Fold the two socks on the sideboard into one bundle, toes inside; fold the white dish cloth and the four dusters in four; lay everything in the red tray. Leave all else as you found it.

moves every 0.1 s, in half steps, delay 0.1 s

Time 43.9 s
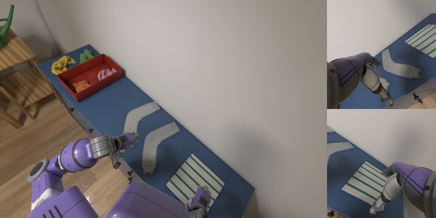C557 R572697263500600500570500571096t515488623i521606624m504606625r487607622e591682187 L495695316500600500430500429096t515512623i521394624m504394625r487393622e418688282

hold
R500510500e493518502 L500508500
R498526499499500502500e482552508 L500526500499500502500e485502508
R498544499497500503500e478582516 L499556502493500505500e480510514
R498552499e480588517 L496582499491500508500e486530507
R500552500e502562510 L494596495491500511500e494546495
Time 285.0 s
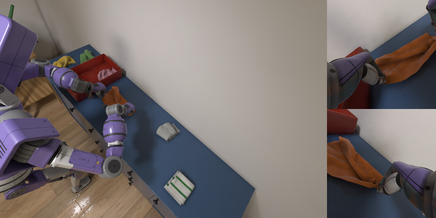C557 R485735389504600505557494582000t515538626i517551625m506545563r490543556e478696291 L438735421505600506437508423000t514461625i516448626m506455562r490456556e353696434

R510450501511498494500 L516450506509504492500
R510450501511500494500 L518448507509502492500
R510450501512500492500 L518448507509502492500
R510448501511498491500e508478488 L516450506509504492500
R510450501509498492500 L515452505509504492500
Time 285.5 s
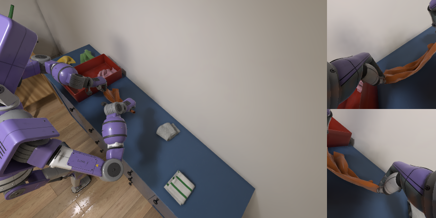C557 R488723390510598515555482582000t515538626i517551625m506545563r490543556e479693288 L443722423512598514436519425000t514461625i516448626m506455562r490456556e356692435

R508452497511500494500 L511452502508506491500
R505454491511500494500 L508454497508508491500e503478508
R502456489511498494500 L507454495511508491500
R504456490511498494500 L507456495509508492500
R504456490511498494500 L507456495508508491500
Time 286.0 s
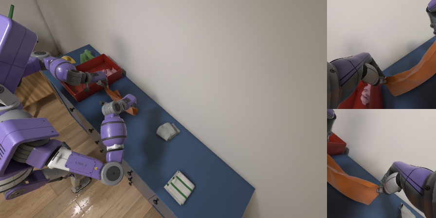C557 R490709389517595525552470580000t515538626i517551625m506545563r490543556e480687284 L446709423521595521434530432000t514461625i516448626m506455562r490456556e357687437

R504456490511498494500 L507456495508506491500
R504456490510500495500 L507454495508508491500
R504456490510498495500 L508456494508508491500e502478507
R504456490509498492500 L507456495508508491500
R504454490509498492500 L507454495508508491500
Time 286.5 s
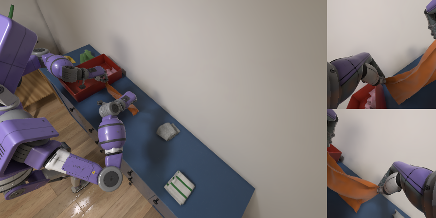C557 R491697386521592534549460577000t515538626i517551625m506545563r490543556e480683279 L448697422530591527432541439000t514461625i516448626m506455562r490456556e358682439

R499454489511498494500 L501456493508506491500
R493454486511498494500 L494456489508506491500
R489458482511498494500 L491456486508506491500
R489456482511498494500e496470470 L491454486506506490500
R490456484510496495500 L492456488506506490500e495480506
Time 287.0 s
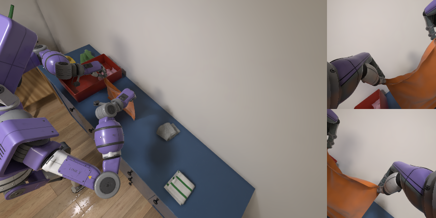C557 R490683383527585544544448573000t515538626i517551625m506545563r490543556e480676271 L448683420541586532432552448000t514461625i517448626m506455562r490456556e358678440

R492458485510496495500 L492460488508506491500
R494474492 L495474493
R498492499 L497492497501502498500
hold
hold
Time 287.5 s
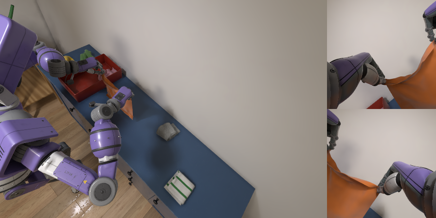C557 R488676380529582549541443571000t515538626i517551625m506545563r490543556e479672268 L447676418547582533433557452000t514461625i517448626m506455562r490456556e357675441

hold
R498500499501500498500
hold
hold
hold
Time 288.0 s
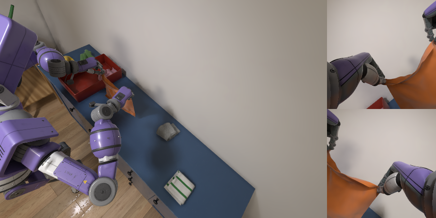C557 R488676380529582549541443571000t515538626i517551625m506545563r490543556e479672268 L447676418547582533433557452000t514461625i517448626m506455562r490456556e357675441

hold
hold
hold
hold
R498516496499500502500 L497514497499500502500
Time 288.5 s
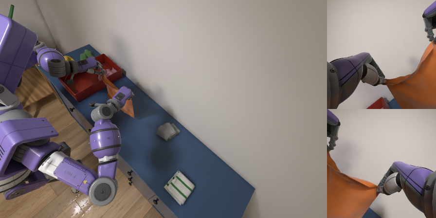C557 R488676380529582549541443571000t515538626i517551625m506545563r490543556e479672268 L447676418547582533433557452000t514461625i517448626m506455562r490456556e357675441

R497530492497500503500 L493530496497500503500
R496536489496500502500 L491536495497500503500
R497534492496500502500 L493534496497500503500
R505528504495502503500 L502530504497498503500
R515522516 L512524516498498506500
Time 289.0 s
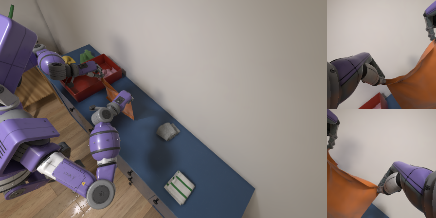C557 R487683378528584547542445572000t515538626i517551625m506545563r490543556e477672265 L445683417545584532432555451000t514461625i517448626m506455562r490456556e355679440

R520520523496502502500 L520518523498498506500e502498501
R521518521496502502500 L520516523497498503500e503496500
R520518520497502503500 L519518521497498503500
R519518521497502503500 L520518520497498503500
R519518521496502502500 L520518520497498503500
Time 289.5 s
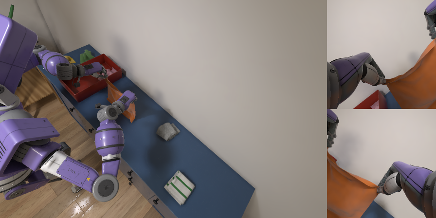C557 R492689383527586543545449574000t514538626i517551625m506545563r490543556e479678271 L450689422541586531431551448000t514461625i517448626m506455562r490456556e355680440

R521520521496504502500 L520520523497498503500
R520520520495504503500 L519522521496498505500
R519522521495502503500 L519522521496498505500
R519524521495502503500 L520524520496498505500
R520524520496504502500 L520524520496496505500
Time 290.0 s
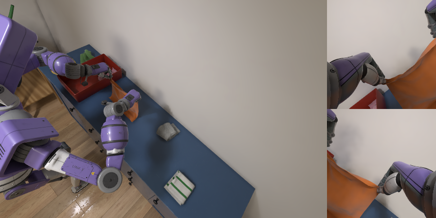C557 R498695389525589539548454575000t514538626i517551625m506545563r490543556e481683279 L455695428537589529430546445000t514461625i517448626m506455562r490456556e357682439

R520524520495504503500 L520524520496496505500e510500498
R519526521495502503500 L520524520496498505500
R517524520496502505500 L519524521496498505500
R517524520496504505500 L517526520496498505500
R519524521495504503500 L519526521496496505500
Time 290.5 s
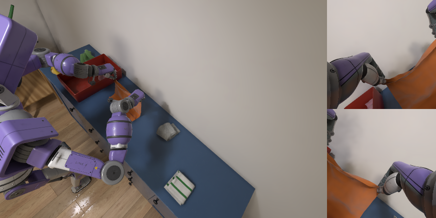C557 R503702394523591534551459576000t514538626i517551625m506545563r490543556e481687286 L460701433532591526430541442000t514461625i517448626m506455562r490456556e360683438

R519524521496502502500 L520524520496496505500
R517524517496502502500 L517524517496498505500
R514524515495504503500 L514524515496498505500
R512524513495504503500 L511522512496496505500
R511524512495504503500 L511522512497496503500
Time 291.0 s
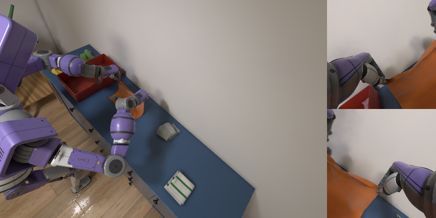C557 R507708399521594529555465576000t514538625i517551625m506545563r490543556e481690294 L465709438527594523429535438000t514461625i517449626m506455562r490456556e363684436

R511524512495504503500 L512524513497498503500
R511522512497502503500 L511524512496498505500
R508512507499502502500 L508514507
hold
R499500502 Lt502485495
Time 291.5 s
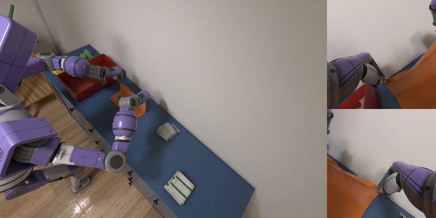C557 R510714402519595524558469576000t514538625i517551625m506545563r490543556e481692298 L467714441523595521430531436000t514461625i517449626m506455562r490456556e366686435

hold
hold
hold
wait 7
R498518496499502502500e500498494 L498518499499500502500e497500500
R494534492497504503500 L494534495
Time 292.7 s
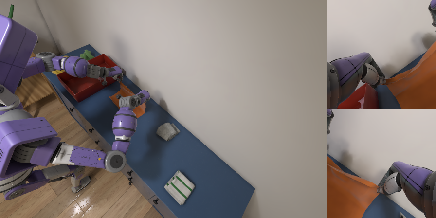C557 R510714402519595524558469576000t514538625i517551625m506545563r490543556e480692298 L467714441523595521430531436000t514461625i517449626m506455562r490456556e366686435

R483530483 L486532485499498502500
R473520474499502502500 L477520475
R471512469 L472512471499500502500
R471514469497502500500 L471516469497500503500
R474520472497504500500 L475520473
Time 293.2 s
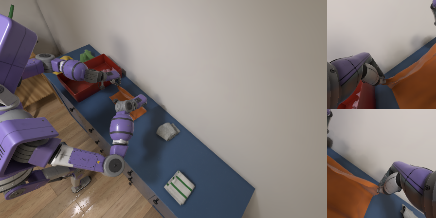C557 R505721397518596523560471574000t514538625i517551625m506545563r490543556e479693293 L463721436521596520430529435000t514461625i517449626m506455562r490456556e363689434

R475524473499504502500 L477524478499500502500
R474526475499502502500 L477526478499500502500e486510501
R477526478499502502500 L477526478
R480528480497502503500 L482526481499500502500
R485526484497502503500 L488526487497500503500
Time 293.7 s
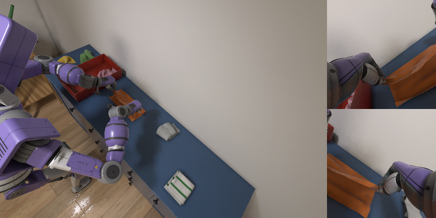C557 R497728389518596521563473573000t514538625i517551625m506545563r490543556e477696285 L455728429520596519430527435000t514461625i517449626m506455562r490456556e358694434

R488526487499502502500 L489526488
R488526487499502502500 L489526488499500502500
R491524489499504502500 L492524491
R492526491 L494526492499500502500
R494526492497502500500i507465479 L495526493i502510496
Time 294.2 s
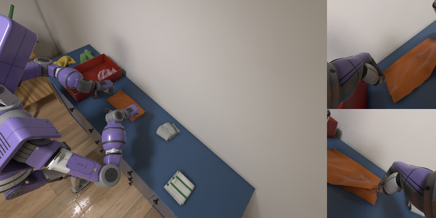C557 R494734386517597519565475572000t514538625i517551625m506545563r490543556e475697283 L453734426519597517429526434000t513459625i517450625m506455562r490456556e357697433

R494524492497502500500 L497524495499500502500t503488496
R495514496 L497514497
hold
Lt502495498i500504499
L500500500m500501502r500501502
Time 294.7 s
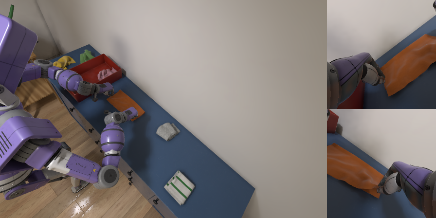C557 R493739384517597517566476572000t514538625i517551625m506545563r490543556e474699282 L452739425518597517429524434000t513458625i517449625m506455562r490456556e356699432

Li501504499m500501504r500502503
Lt502495498m500501504r500502504
Lm500500503
hold
Li500503499m500500501r500500501
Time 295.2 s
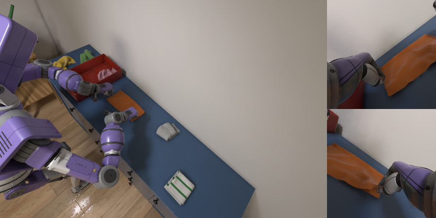C557 R493739384517597517566476572000t514538625i517551625m506545563r490543556e474699282 L452739425518597517429524434000t513459624i518449626m506456567r490459560e356699432

hold
Lt501495498
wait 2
Lt502495498i501502499
hold
Lt501496499i500500499m500500501
Lt501496499i500499500m500500502r500500501
Li500498500r500500502
Lm500500502
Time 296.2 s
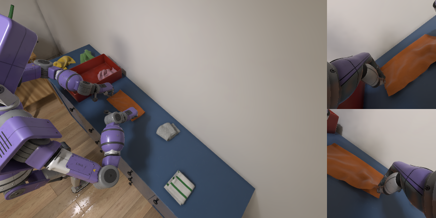C557 R493739384517597517566476572000t514538625i517551625m506545563r490543556e474699282 L452739425518597517429524434000t513462624i518451625m506456570r490459562e356699432

Lr500501502
R500502500 L499498502
R501508496504500498500e499496492 L493488505500504500500t501496498i500498500m500500501e491484511
R499514492507500495500 L486474509500510500500
R499514489507500492500 L484470512500512500500
R498516490507500492500 L484470512500512500500t501495499i500499500m500500499r500500499
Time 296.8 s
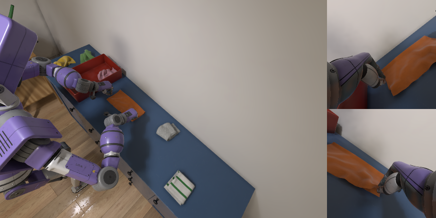C557 R493741383520596521565471571000t514538625i517551625m506545563r490543556e473699280 L450734427519597516425524438000t513462624i519451625m506456571r490460563e352695435

R498516490507500495500 L484468512500512500500r500499498
R498516490507500495500 L485470511499512502500m500500498
R498508493 L492482506i500498500
R500502497 L497494503t501496498
Li500498500
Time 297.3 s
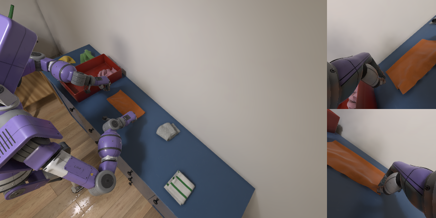C557 R493744381523594525564466569000t514538625i517551625m506545563r490543556e471700277 L447728429519597514421524444000t513462624i519451625m506456569r490459561e348691437

Li500498500m500500501r500500501
Lt501495499m501500500r500501500
Rt505538480i507466480 Lt501495499r500500499
Rt504525488i504479489m500500503r500499503 Lm500500499r500500499
Rt501502497i500502498m500498507r500497506
Rt501488499i498520501m500498508r500497507 Li500498500
Rt501485499i498521500m500498505r500498507 Li500498500
Rt500485500m500499503r500500505 Li500498500
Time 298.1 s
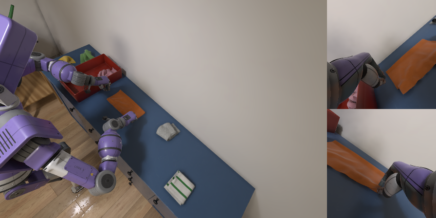C557 R493744381523594525564466569003t515534624i516561625m506543570r490540562e471700277 L447728429519597514421524444000t513462624i519451625m506456569r490459561e347691437

Rt500494500i500505499m500500502 Li500498500
Rt500497501i500499500 Li500498500
Rm500501502 Lt501496498i500498500
Li500498500
hold
Rm500501501
Rt500497500
R500502500 L497498503501502498500t501496499i501497500
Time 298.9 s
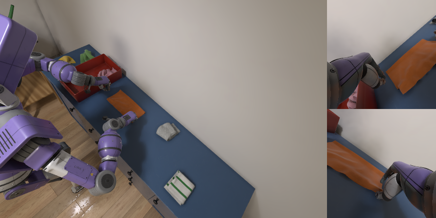C557 R493743381523594525564466569016t515525624i515570625m506543574r490540566e471700277 L447728429519597514421524444000t513462623i519451625m506456569r490459561e347691437

R500494497 L488484511500512497500t500504500i500491502m500500501r500500501
R498484496499498502500 L479472521500520497500t501516501i499476504m500500504r500501504
R500478497t500500501 L475466526501522496500t501523500i499472502m500500506r500501505
R501478496497498500500t500501500 L475466526503524497500i498480500
R501478496497498500500t500502500 L475466526501524498500t500509500i497488498m500500502
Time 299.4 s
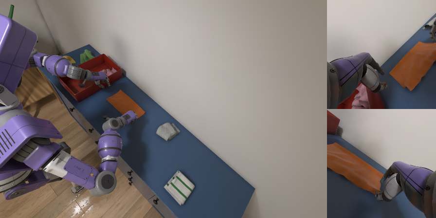C557 R493740380522595524563467571018t515523625i515570625m506543574r490540566e472698276 L442722434524596512413527458025t514482624i518427628m506456574r490460565e336684440

R501478496499498502500 L475464526500522497500t500502500i498496498e451456511
R501480496499498502500 L473464525501522496500t501499501
R500482494499498502500 L478470523501520496500
R500488497499498502500 L487482515500514497500t500498500i499501499
hold
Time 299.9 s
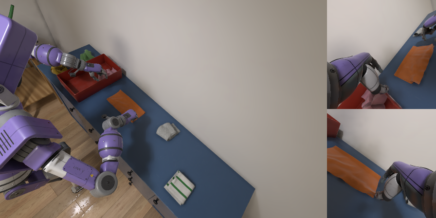C557 R493735379521595523562469572017t515524624i515570625m506543574r490540566e474695274 L436714440529595508408530474028t515483624i516424626m506456574r490460566e326676442

L500500500t500499500
hold
R497500503500496500500t500497500i500503500 L499498502i500501500
R490494518496484502500 L495492506500504500500t501499500
R484486531495474503500t500497500 L488486511500508500500
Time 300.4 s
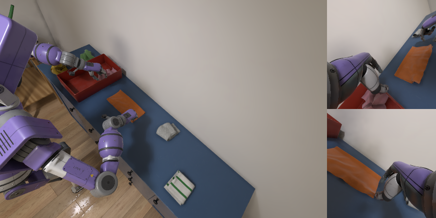C557 R492734381519596523558470576020t515522625i515572625m506544574r490540566e474694275 L436713440529595507408530476026t515482624i515425625m506457574r490460566e325675442

R480482538495468503500 L485482514500508500500
R479482537493466502500 L487480515500508500500
R479484537492466503500 L488482514500510500500
R480484535493468505500e518482531 L487484512500510500500
R480482538495466503500e517482536 L485482514500510497500
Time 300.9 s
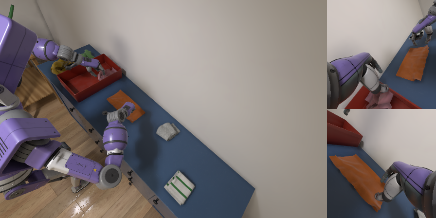C557 R486730391509597521533477592022t515521624i515573625m506544574r490540566e479690283 L432708443529595505406530484025t515481624i515425625m506457574r490460566e320670442

R480484538495466503500e514486539 L485482514500508497500
R477484538493468505500 L488482514500508500500
R479486537492468503500 L488482514500510500500
R475496542494466500500 L490486512500508500500
R472508542496466499500 L491490511500506500500
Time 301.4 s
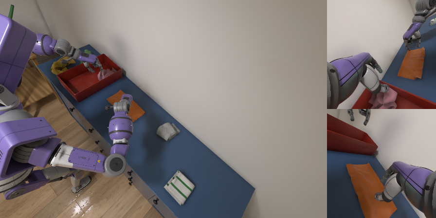C557 R480727400502599516507484598022t515521624i515573625m506544574r490540566e481688292 L429704447531595503405531492025t515481624i515425625m506457574r490460566e317668441

R470512543496466499500 L492492509500506500500
R470514543496466499500 L492492509500506500500
R470514543494466498500 L492492509500506500500
R470514543494466498500 L491492508500506500500
R470512543496468499500 L492494506500506500500
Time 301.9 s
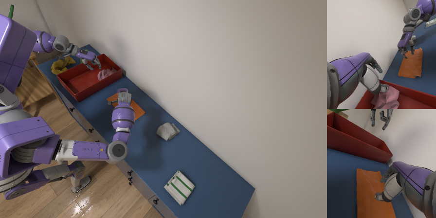C557 R472730411498599511475489596022t515521624i515573625m506544574r490540566e481689308 L427701449531595501405531497025t515481624i515425625m506457574r490460566e315667441

R469512545496466499500 L493494508500506500500
R470514543494466498500 L492494509500506500500
R470514543494466498500 L492492509500506500500
R469514545496466499500 L491492508500506500500
R473512540496470499500 L492492506498506499500
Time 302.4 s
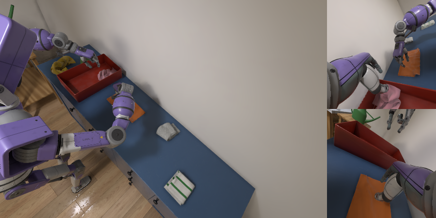C557 R463734423497600506445494584022t515521624i515573625m506544574r490540566e477690327 L424699451531595499405531503025t515481624i515425625m506457574r490460566e314666441

R479516527497478497500 L496496505
R488520514498488499500
R492522509498492499500
R492522509498492499500
R491522511498490499500
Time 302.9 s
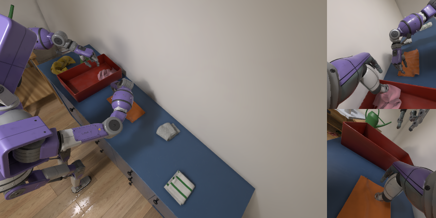C557 R459739429497600503433496574022t515521624i515573625m506544574r490540566e471690339 L424699452531595498405531504025t515481624i515425625m506457574r490460566e314666440

R493522508498492499500
R496512505
hold
hold
hold
R502504501
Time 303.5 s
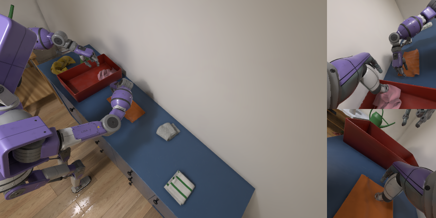C557 R458742430498600502429497571022t515521624i515573625m506544574r490540566e468691342 L424698452531595498405532504025t515481624i515425625m506457574r490460566e314666440

R502510501
R500512500498498499500e500496503
R501512498
R503512500498500499500
R500512500
